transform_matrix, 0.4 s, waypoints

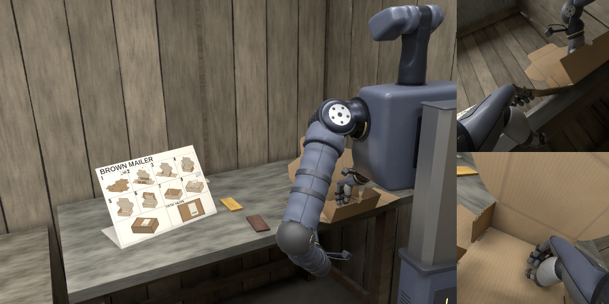R 451 -43 818, 1 17 -99, 99 11 3, 8, tips 15 36 124, 21 59 126, 4 58 125, -13 60 122, -28 61 109. L 299 190 801, 84 -14 -52, -52 8 -85, 75, tips 15 -2 124, 21 -92 125, 4 -92 126, -13 -92 122, -28 -93 108. Base. Camera -893 744 1522, 93 -22 -30, -24 -97 -4
right matrix: -0.108 0.994 0.008 0.451 0.980 0.105 0.167 -0.043 0.165 0.026 -0.986 0.818; gripper: 0.008; thumb: 0.015 0.036 0.124; index: 0.021 0.059 0.126; middle: 0.004 0.058 0.125; ring: -0.013 0.060 0.122; little: -0.028 0.061 0.109
left matrix: -0.159 -0.516 0.842 0.299 -0.987 0.084 -0.135 0.190 -0.001 -0.853 -0.522 0.801; gripper: 0.075; thumb: 0.015 -0.002 0.124; index: 0.021 -0.092 0.125; middle: 0.004 -0.092 0.126; ring: -0.013 -0.092 0.122; little: -0.028 -0.093 0.108
base: 0.000 0.000 0.000

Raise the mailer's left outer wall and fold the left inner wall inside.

right matrix: -0.104 0.994 -0.019 0.450 0.980 0.106 0.171 -0.043 0.172 -0.001 -0.985 0.803; gripper: 0.019; thumb: 0.015 0.035 0.125; middle: 0.003 0.082 0.133; ring: -0.013 0.062 0.123
left matrix: -0.396 -0.578 0.714 0.311 -0.918 0.253 -0.305 0.174 -0.004 -0.776 -0.630 0.849; gripper: 0.086; thumb: 0.015 0.003 0.124; index: 0.021 -0.097 0.125; middle: 0.004 -0.100 0.124; ring: -0.013 -0.097 0.122; little: -0.028 -0.098 0.106
